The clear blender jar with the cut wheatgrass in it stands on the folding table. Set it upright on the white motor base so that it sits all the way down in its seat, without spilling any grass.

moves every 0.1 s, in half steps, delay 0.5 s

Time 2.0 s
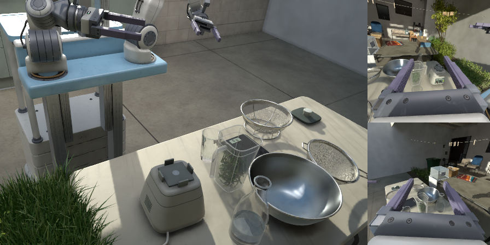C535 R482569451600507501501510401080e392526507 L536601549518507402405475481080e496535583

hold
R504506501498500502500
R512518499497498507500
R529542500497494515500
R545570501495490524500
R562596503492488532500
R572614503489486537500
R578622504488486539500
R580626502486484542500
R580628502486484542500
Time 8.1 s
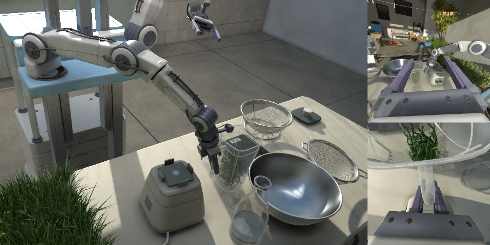C535 R551693459530594514540501408017e470599474 L536601549518507402405475481080e496535583

R483348489503506495500
R479350488503506495500
R474354483503506495500
R460362476503508495500
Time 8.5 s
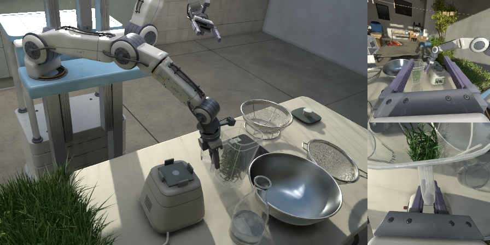C535 R550682459528595513540500408017e469589474 L536601549518507402405475481080e496535583

R444372467504508497500
R423388457504508497500
R407406446502508498500
R393428439
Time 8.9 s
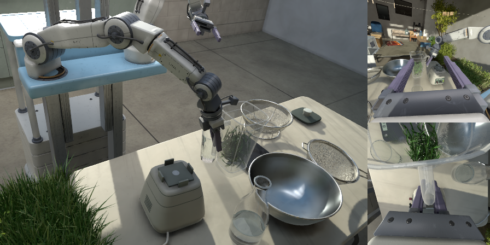C535 R547660457529595512538500407017e463574475 L536601549517507402405475481080e496535583

R384448434501506496500
R380466433503506495500
R377478430503506495500
R375488430504506497500
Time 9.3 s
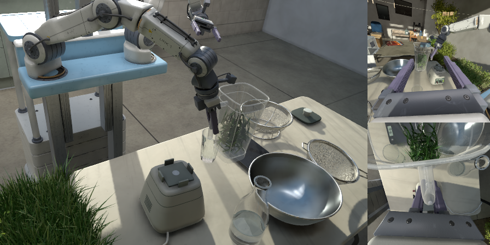C535 R538642452529595511534501406017e454560474 L536601549517507402405475481080e496535583

R377496430502506498500
R386500436
R401500445502504498500
R424500459
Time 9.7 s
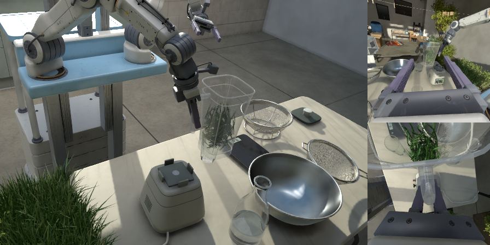C535 R521634442530595510531500405017e441549472 L536601549517507402405475481080e496535583

R447498470
R468498484
hold
hold
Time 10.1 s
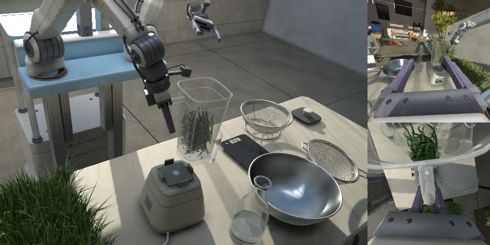C535 R503634432530595509529501404017e432544469 L536601549517507402405475481080e496535583

R498494498503502493500
R500494500
hold
R502494502505500493500
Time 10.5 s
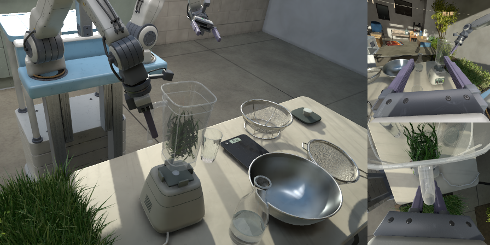C535 R494635427530595509528501404017e428542468 L536601549517507402405475481080e496535583

hold
hold
R500496500
hold
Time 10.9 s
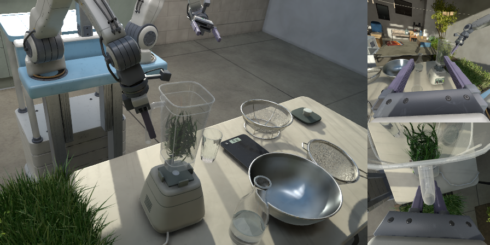C535 R494635427531595509527501404017e428542468 L536601549518507402405475481080e496535583

hold
R500504500
R498514500
R498528500
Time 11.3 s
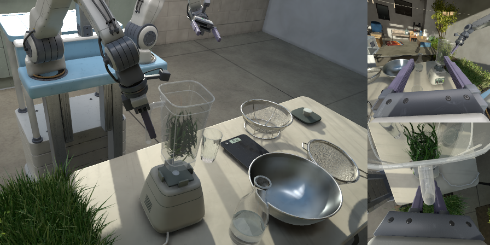C535 R494635427532594510527501404017e428542467 L536601549518507402405475481080e496535583

R498538500
R498542500
R498542500
R500536500
R500532500
R500528500
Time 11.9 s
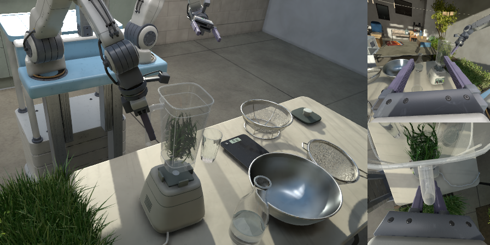C535 R494638426532594510527501404017e429543466 L536601549518507402405475481080e496535583

R500524502
hold
hold
hold
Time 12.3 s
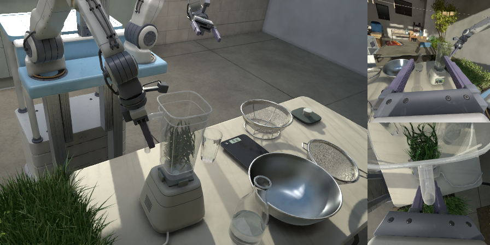C535 R494645426532594510527501404017e431545464 L536601549518507402405475481080e496535583

hold
R500504502498500502540
R500504502498500502540
R500504500498500502529
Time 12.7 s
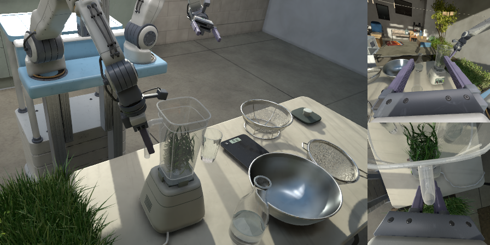C535 R494648426532594510527501404017e431547463 L536601549518507402405475481080e496535583

R500502500500500500500
R498496498500500500523
R493488497
R480470494
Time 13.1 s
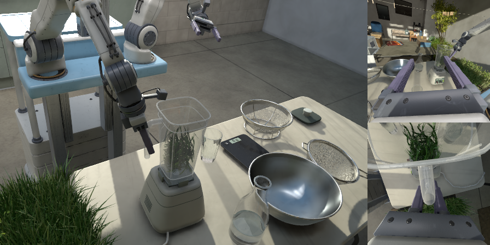C535 R494649426532594510527501404047e432547464 L536601549518507402405475481080e496535583

R465448489
R445430483
R430420478
R419420476
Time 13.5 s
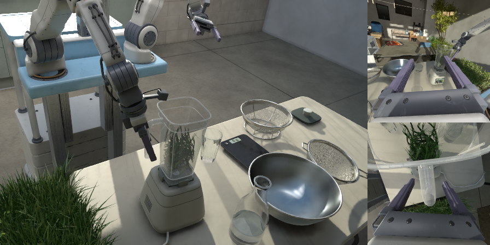C535 R494649426531595510527501404080e432547464 L536601549518507402405475481080e496535583

R415426475
R424440477
R441456482
R461472488
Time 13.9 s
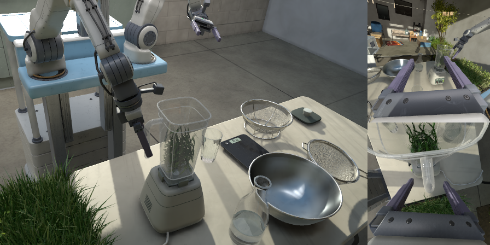C535 R488641425531594509527501404080e426542466 L536601549517507402405475481080e496535583

hold
hold
hold
R498498500
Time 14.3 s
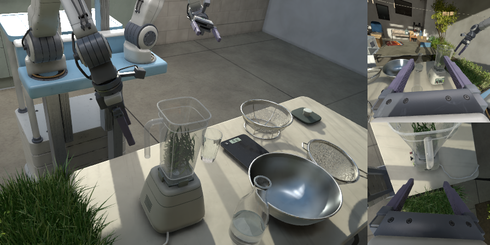C535 R476630421531594509527501404080e417537469 L536601549517507402405475481080e496535583

hold
hold
R500500500
hold
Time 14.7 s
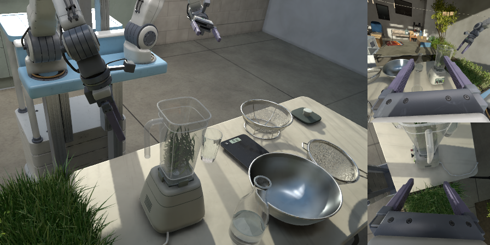C535 R473628420531595510527501404080e416537469 L536601549518507402405475481080e496535583

hold
hold
hold
hold
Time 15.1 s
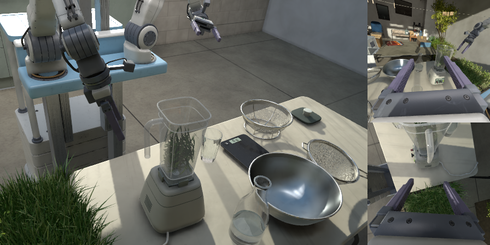C535 R472628420531595510527501404080e416536469 L536601549518507402405475481080e496535583

hold
hold
hold
hold
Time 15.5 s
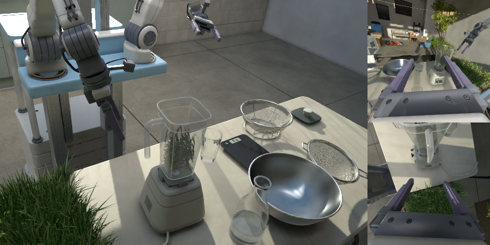C535 R472628420531595510527501404080e416536469 L536601549518507402405475481080e496535583

done
